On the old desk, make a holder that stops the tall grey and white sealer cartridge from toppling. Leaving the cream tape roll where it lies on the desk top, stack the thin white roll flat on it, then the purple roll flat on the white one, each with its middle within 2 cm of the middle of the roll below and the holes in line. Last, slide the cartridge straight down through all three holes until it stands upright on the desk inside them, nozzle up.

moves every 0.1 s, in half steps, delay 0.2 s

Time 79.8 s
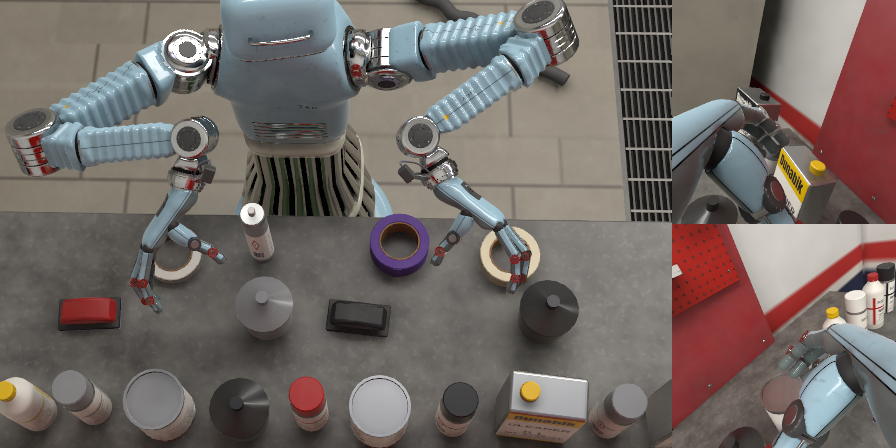C569 R425902377556558441419520444108t516523626i525655627m507655627r489656622l472656603e360886435 L547900379472559425407504537108t516477626i525345627m507345627r489344622l472344603e579871476

hold
R499496502 L499496502
R499488502e500492500 L499488502e497484503
R499476502e502482501 L499476502e494466506
R499466502e501472502 L499466502e493454508
R499460502e501466502 L499460502e493450508
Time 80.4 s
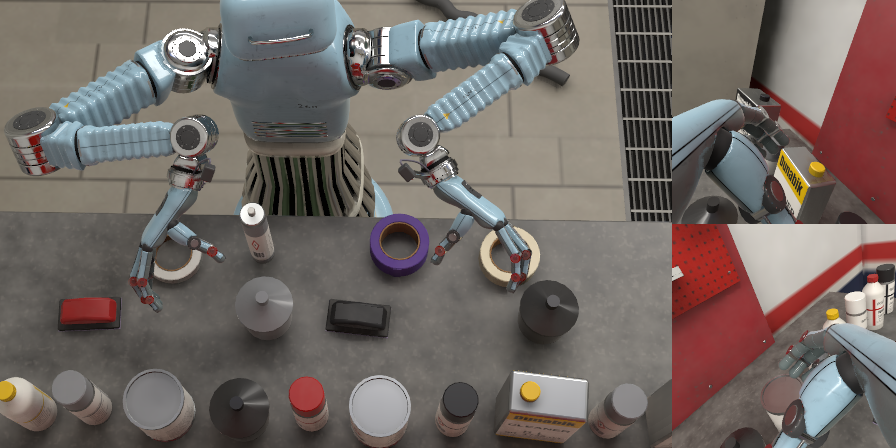C569 R425900377556558441419520444108t516523626i525655627m507655627r489656622l472656603e360885435 L547898379472559425407504537108t516477626i525345627m507345627r489344622l472344603e579869477

R502452501e503460503 L502452501e493448508
R500450500e503458503 L500448500e493448508
R500456500e501462504 L499454502e494448506
R499460502e501462504 L499460502e494448506
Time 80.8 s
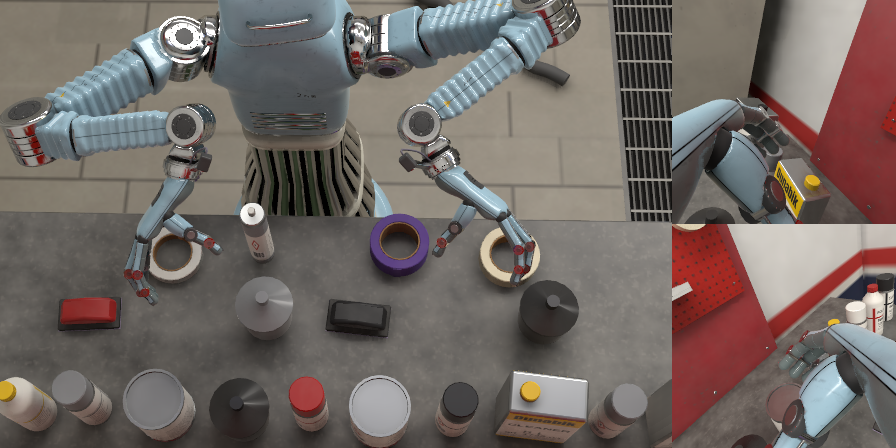C569 R425889377556559441419520444108t516523626i525655627m507655627r489656622l472656603e361875436 L547887379472559424407504537108t516477626i525345627m507345627r489344622l472344603e577856479

R500460500e501462504 L500462500e493448504
R500460500e501462504 L500460500e494450505
R500462500e499462504 L500460500e494452505
R500460500e501462504 L500460500e495454503
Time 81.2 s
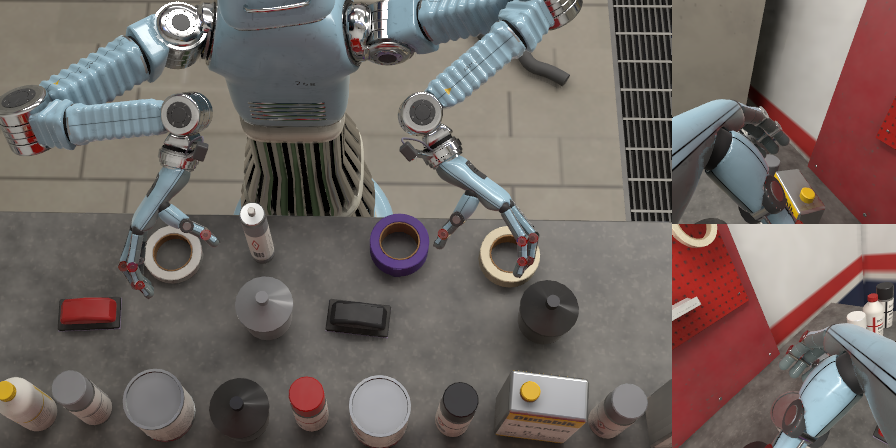C569 R425881377556559441419520444108t516523626i525655627m507655627r489656622l472656603e361869437 L547879379472559425407504537108t516477626i525345627m507345627r489344622l472344603e576847480

R500462500e501464502 L500462500e495456503
R500464500e499466502 L499464502e497456503
R499462502e499462502 L499462502e497456503
R499460502e499460504 L500460500e496454501
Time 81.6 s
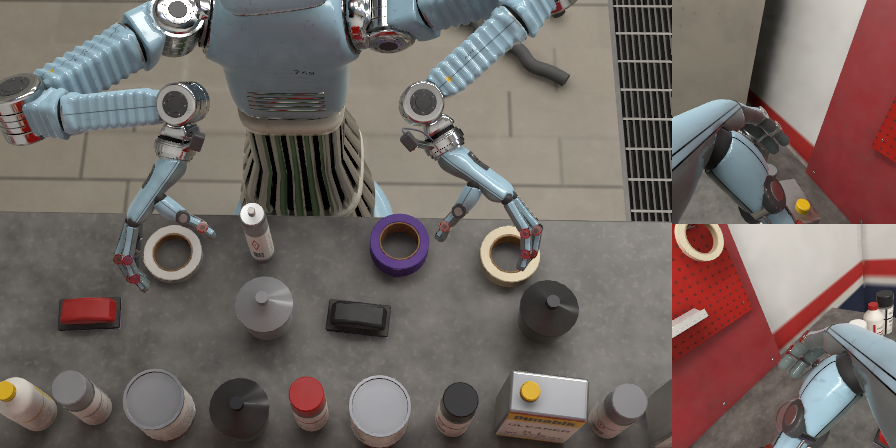C569 R425873377556559441419520444108t516523626i525655627m507655627r489656622l472656603e361860437 L547871379472560425407504537108t516477626i525345627m507345627r489344622l472344603e575837480

R500460500e499462502 L500460500e496454501
R500458500e501462502 L500458500e498456501
R500462500e499462502 L500460500e498458501
R500464500e499464502 L500462500e498458501
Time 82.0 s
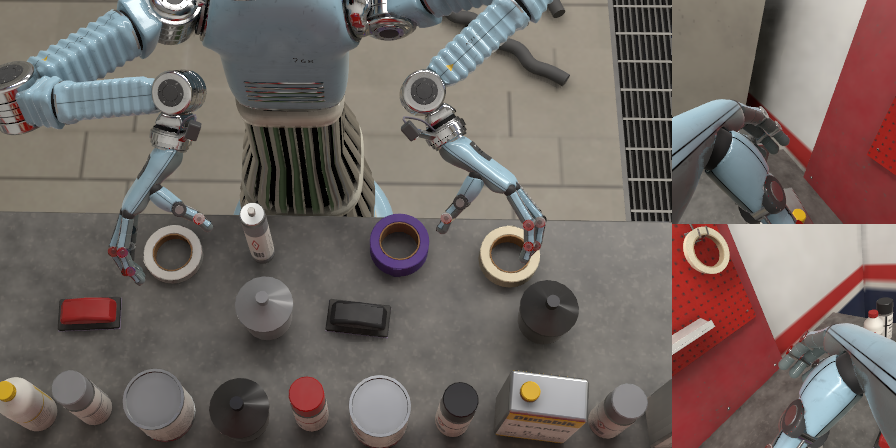C569 R425862377556558441419520444108t516523626i525655627m507655627r489656622l472656603e362849438 L547860379472559424407504537108t516477626i525345627m507345627r489344622l472344603e574824481

R500462500e500464500 L500462500e498460499
R500460500e500462500 L500462500e500460500
R500464500e499464502 L500464500e498458499
R499472502e498468501 L499472502e499458498
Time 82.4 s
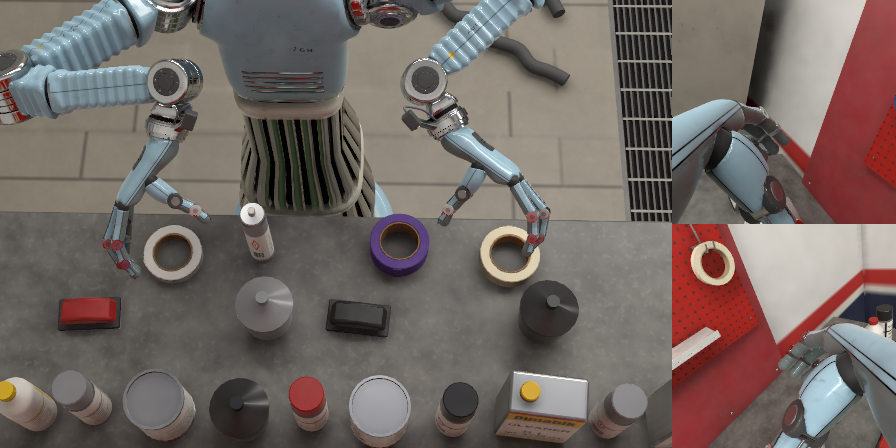C569 R425855377556559441419520444108t516523626i525655627m507655627r489656622l472656603e362843438 L547853379472560425407504537108t516477626i525345627m507345627r489344622l472344603e573817481

R499482502e498478501 L499482502e499470498
R498492499
hold
hold
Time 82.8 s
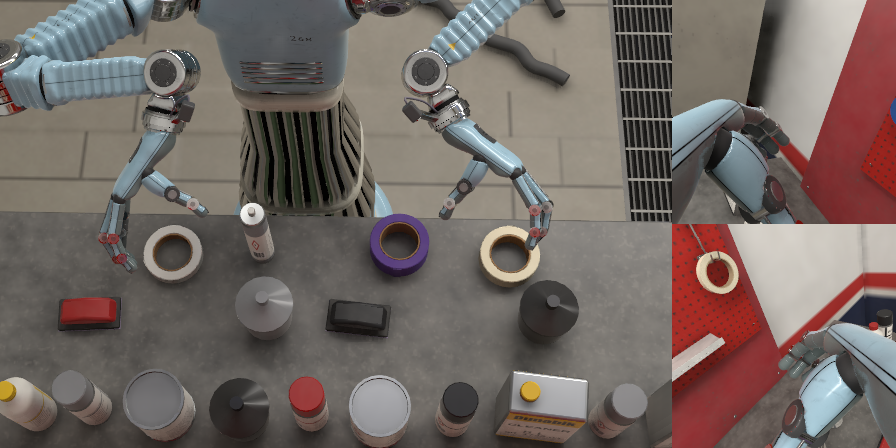C569 R425850377556559441419520444108t516523626i525655627m507655627r489656622l472656603e361836438 L547848379472559424407504537108t516477626i525345627m507345627r489344622l472344603e573809481

hold
hold
R498502499499498502500t500504500i500495500m500495500r500495500l500497502
R495508494499496504500t500508502i500488500m500488500r500488500l500491503e490496512
R491520489498492508500t500510501i500488500m500488500r500488500l500490503
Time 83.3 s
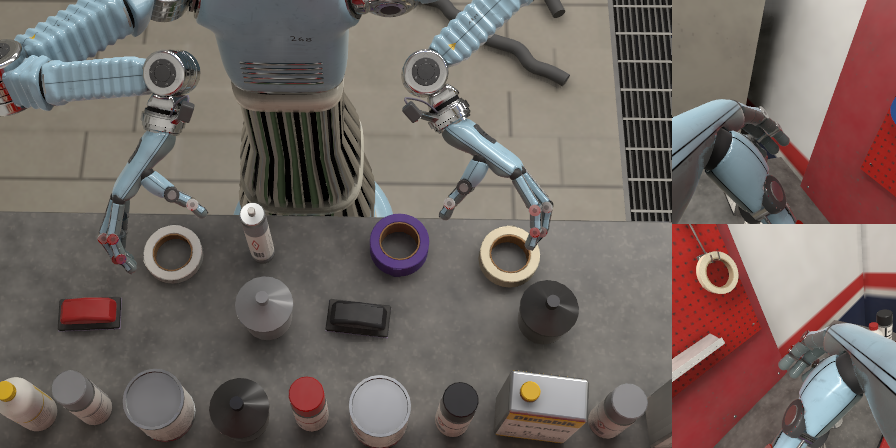C569 R425850377556559441420520444108t516523626i525655627m507655627r489656622l472656603e361836438 L547848379472559425407504537108t516477626i525345627m507345627r489344622l472344603e573809481

R486528483497486511500t500511500i500488500m500488500r500488500l500487500
R479542479496480513500t500513500i500488500m500488500r500488500l500489499
R474552475495476517500t500510500i500488500m500488500r500488500l500489499
R472560477492474520500i500488500m500488500r500488500l500488500
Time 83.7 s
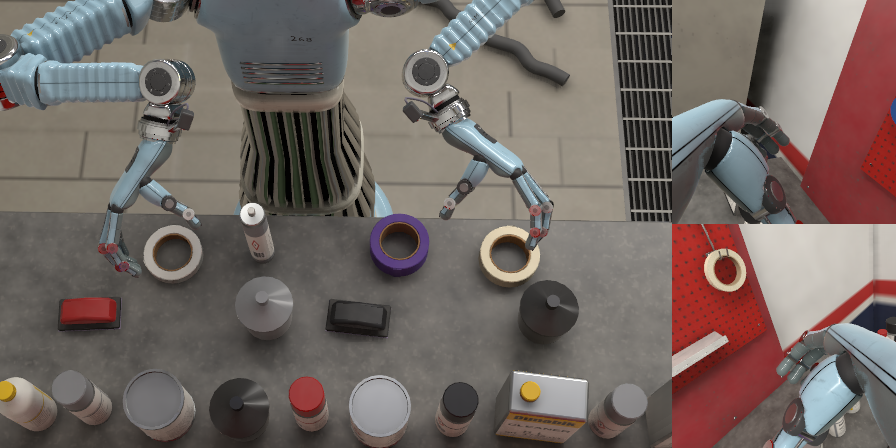C569 R423854374556561444422515439092t516533628i525642627m506642627r489643622l472644607e358838442 L547848379472559425407504537108t516477626i525345627m507345627r489344622l472344603e573809481

R472564481491472522500t500506498i500488500m500488500r500488500l500488500
R474566490493472523500t500507500i500488500m500488500r500488500l500494500
R474566496493472523500t500512500i500495500m500495500r500495500l500495500
R477564501493472523500t500512500i500496500m500496500r500496500l500497500
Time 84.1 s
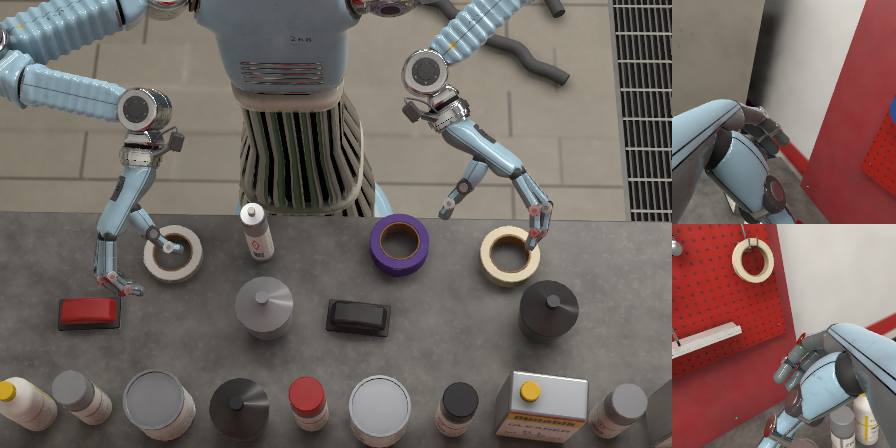C569 R417869369557568453437498422064t516544628i525625627m506625627r489625622l472626606e348845456 L547848379472560425407504537108t516477626i525345627m507345627r489344622l472344603e573809481

R477564506494474521500t500512499
R483554509495478517500t500502500i500495500m500496500
R488542511496482513500t500504500i500499500m500499500e488518532
R494538513496484513500t500501500e486554531
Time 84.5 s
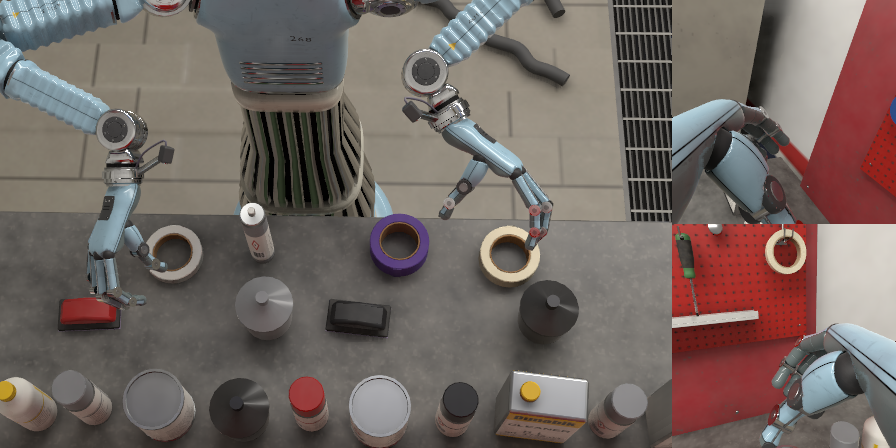C569 R412884370553575461456485411045t516558627i525619627m506619627r489620622l472623606e343848466 L547848379472559425407504537108t516477626i525345627m507345627r489344622l472344603e573809481

R492540514496484513500e490592541
R487544517495482515500i500501500e493606552
R483548522493480517500e498594560
R485558529493476517500e503580566
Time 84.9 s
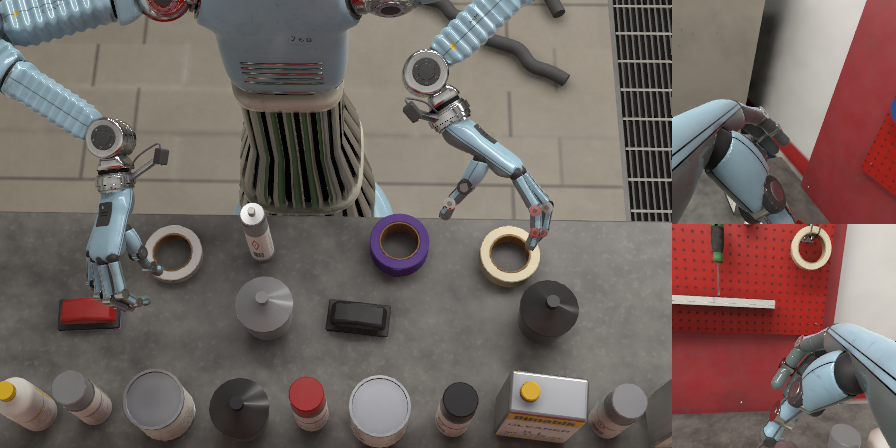C569 R410892372551579465469479407043t516559628i525618627m506619627r489620622l472623606e341859472 L547848379472560425407504537108t516477626i525345627m507345627r489344622l472344603e573809481

R486562533494474521500e502558568
R486566540493474523500e504538564
R485566542494472521500e503522559
R487566544494472521500e501508551
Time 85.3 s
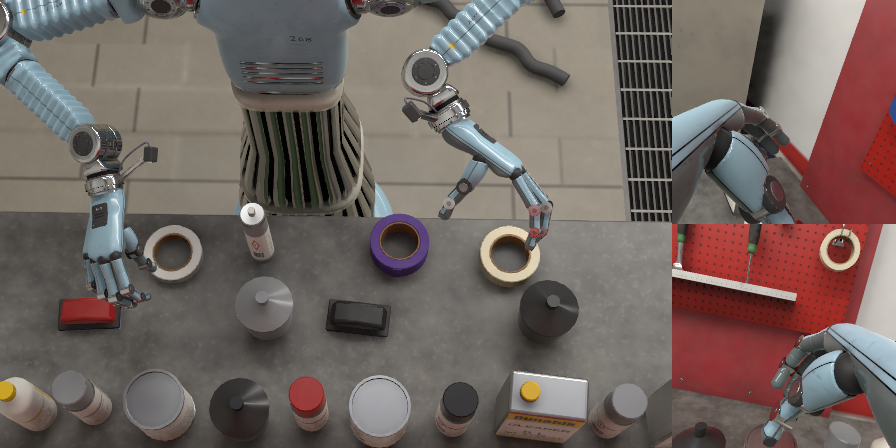C569 R406904378545584470490471405043t516559627i525618627m506619627r489620622l472623606e341875486 L547848379472559425407504537108t516477626i525345627m507345627r489344622l472344603e573809481

R490564547493472523500e500498542
R489564549493472523500e500492535
R489564549496472522500e498486527
R491566551496472522500
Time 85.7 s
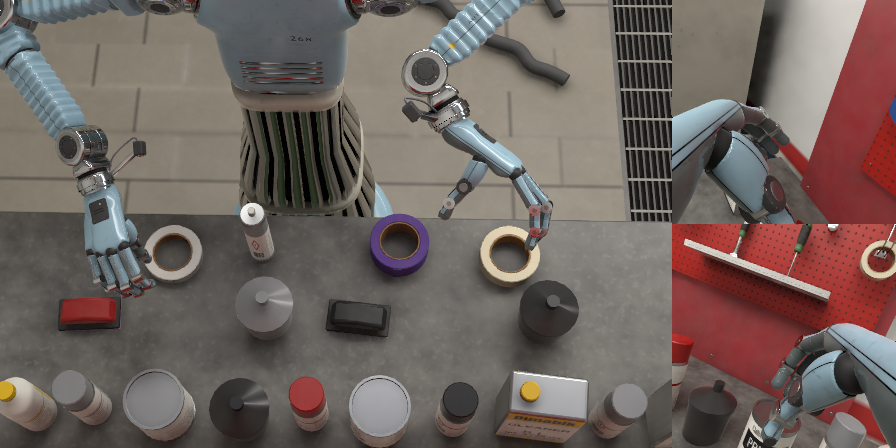C569 R403919388536589473516466407043t516559627i525618627m506619627r489620622l472623606e341878498 L547848379472560425407504537108t516477626i525345627m507345627r489344622l472344603e573809481

R491564551493472523500
R490564553495472524500
R490564553495472524500e494474494
R490564553495472524500e492470485
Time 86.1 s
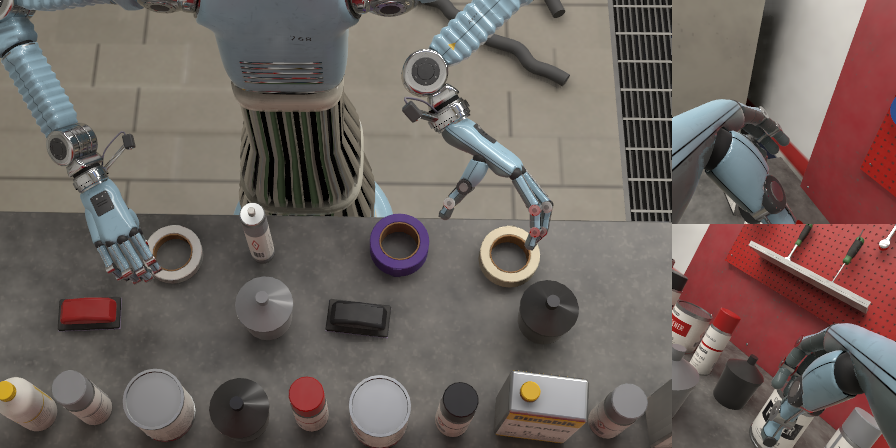C569 R400934400525593474541465416043t516559627i525618627m506619627r489620622l472623606e340875503 L547848379472559425407504537108t516477626i525345627m507345627r489344622l472344603e573809481

R491562551495472524500e494476479
R491562551495472524500e496486484
R490562553495472524500
R491558551496472522500
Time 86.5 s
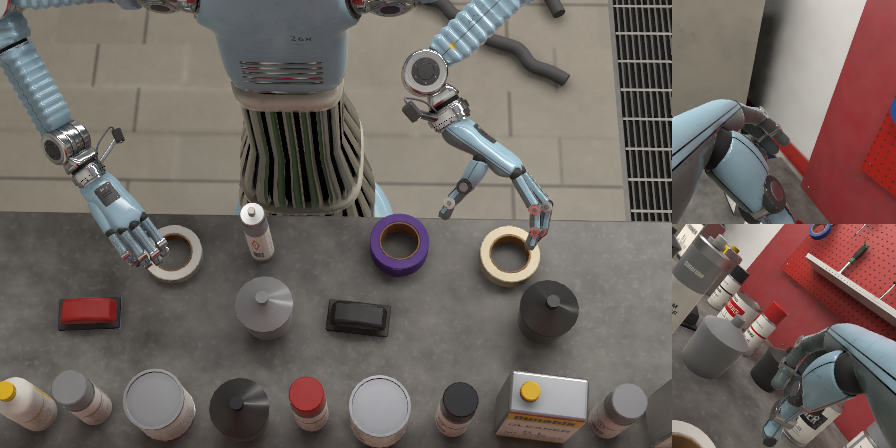C569 R397950413512596473567472431043t516559627i525618627m506619627r489620622l472623606e339870501 L547848379472559425407504537108t516477626i525345627m507345627r489344622l472344603e573809481

R490552545496476520500
R493544536497482516500
R497532524497486511500
R497520516498490508500
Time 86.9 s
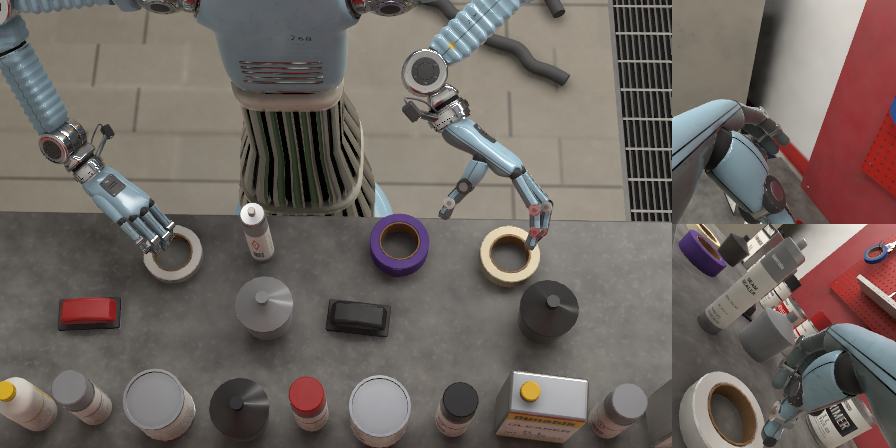C569 R395961422504595471581480445043t516559627i525618627m506619627r489620622l472623606e339871499 L547848379472559425407504537108t516477626i525345627m507345627r489344622l472344603e573808481

R497510510501494504500
R498506506
hold
hold
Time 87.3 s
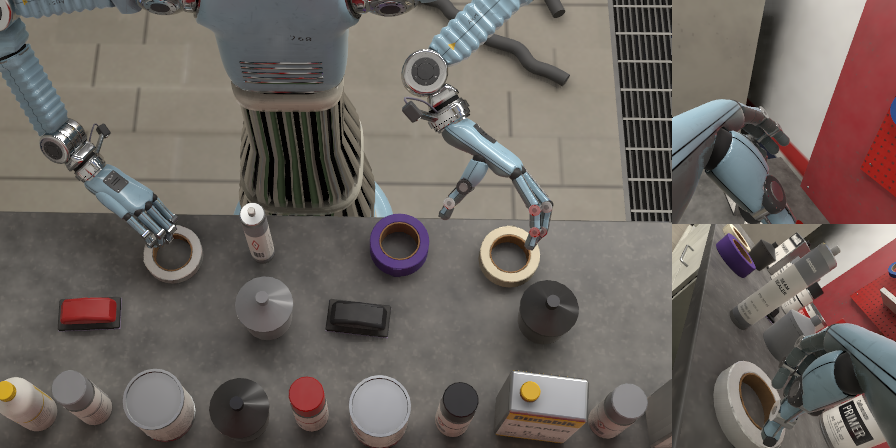C569 R394966426500595469587484452043t516559627i525618627m506619627r489620622l472623606e339871497 L547848379472559425407504537108t516477626i525345627m507345627r489344622l472344603e573808481

R501514496
R500532494t500504499i500497500m500497500r500496500l500496500
R500544494t500504500m500499500
R499550496m500497500r500497500
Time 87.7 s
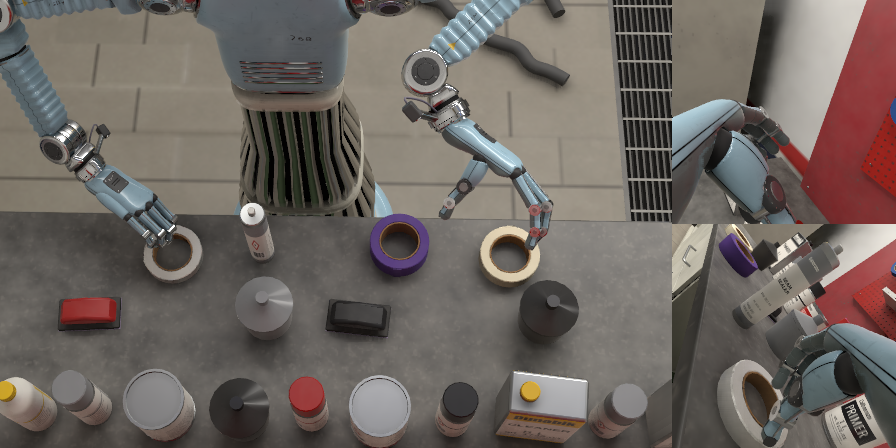C569 R394968426500595469587485452043t516559627i525618627m506619627r489620622l472623606e339872497 L547848379472559424407504537108t516477626i525345627m507345627r489344622l472344603e573808481

R501540498t500505500i500496500m500498500
R502526501t500499500i500499500m500499500
R500514500t500503500i500497500m500499500
R500504500t500498500i500501500
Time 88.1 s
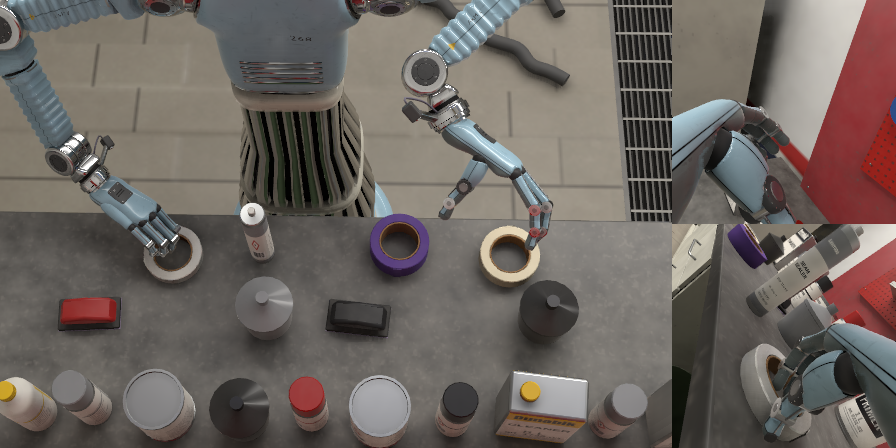C569 R394978425500595469587484453034t516565627i525614627m506616627r489616622l472619606e342881494 L547848379472560425407504537108t516477626i525345627m507345627r489344622l472344603e573808481

hold
Rt500502501i500495500m500495500r500495500l500495500
Rt500505501i500495500
Rt500504499i500495500m500495500r500495500l500495500
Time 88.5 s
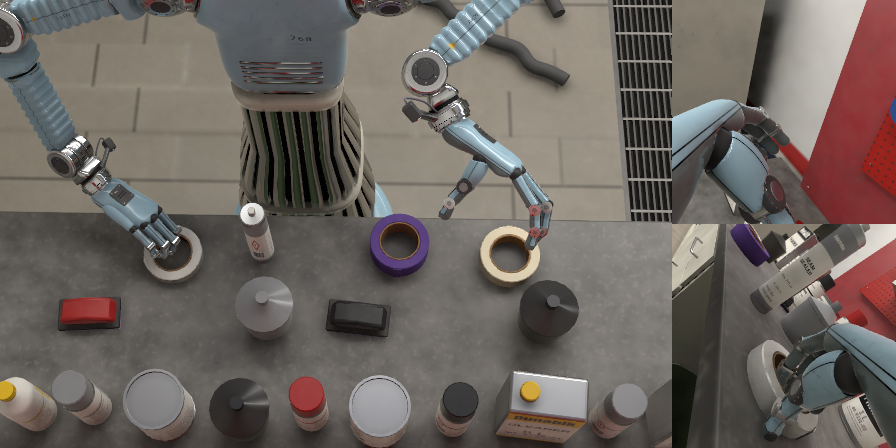C569 R394979425500595469587485452034t516564627i525614627m506615627r489616622l472619606e342882494 L547848379472559424407504537108t516477626i525345627m507345627r489344622l472344603e573808481

Rt500507500i500495500m500495500r500495500l500495500
Rt500507498i500495500m500495500r500495500l500495500
R500500500i500495500m500495500r500495500l500495500
Rt500499500i500501500m500495500r500501500l500495500
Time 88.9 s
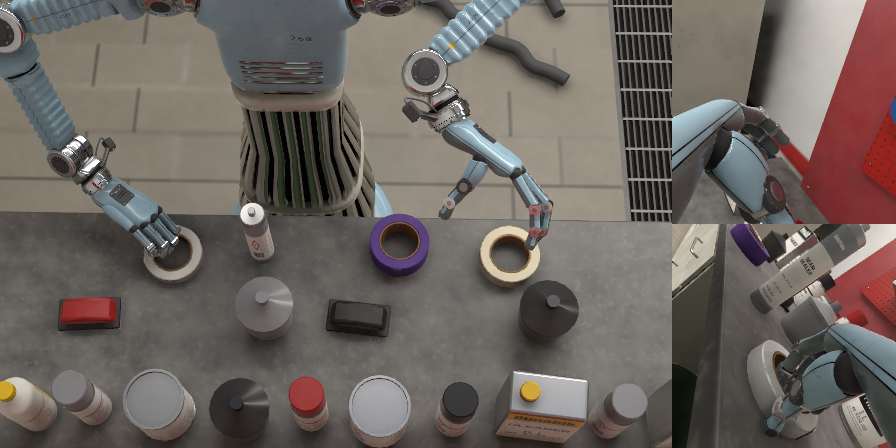C569 R394979425500595469587485452022t516570628i525608627m506609627r489609622l472612606e342881494 L547848379472559425407504537108t516477626i525345627m507345627r489344622l472344603e573808481

Ri500501500m500495500r500501500l500495500
Rm500495500l500495500
Rt500501500i500499500m500500499
Rt501509498i499494499m500499499r500499500
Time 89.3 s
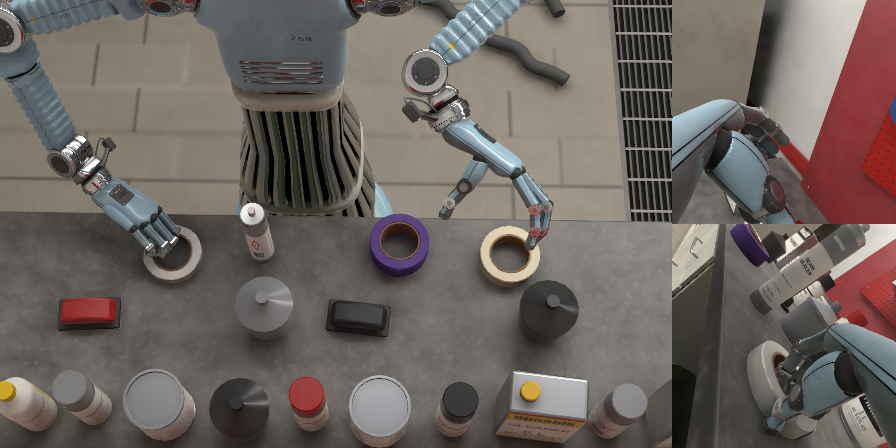C569 R394979425500595469587485452019t516569628i525608628m506603628r489609622l472605606e342881494 L547848379472559424407504537108t516477626i525345627m507345627r489344622l472344603e573808481

Rt502517495i499490497m500497498r500498499
Rt502522493i498487496m500494498r500497499
Rr500496499
Ri499487497m499493498l500499500
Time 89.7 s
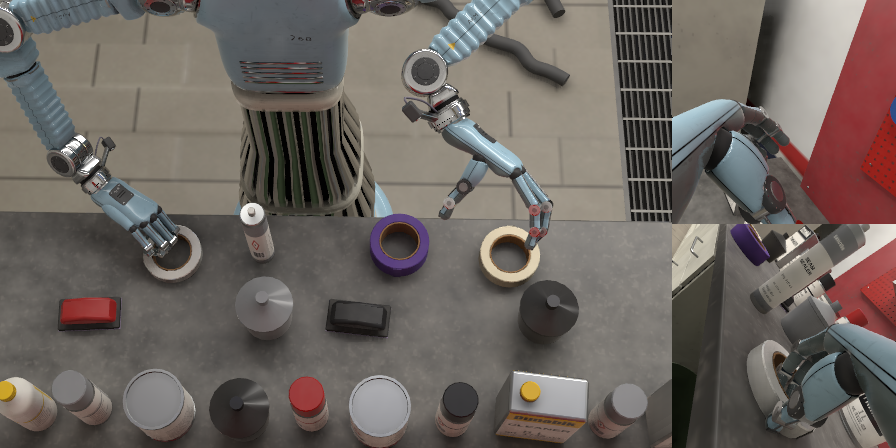C569 R393979425500595469587485452015t515572628i525606627m507603627r489609622l472603606e342881494 L547848379472559425407504537108t516477626i525345627m507345627r489344622l472344603e573808481

hold
hold
R500490500t503518493
R500478500
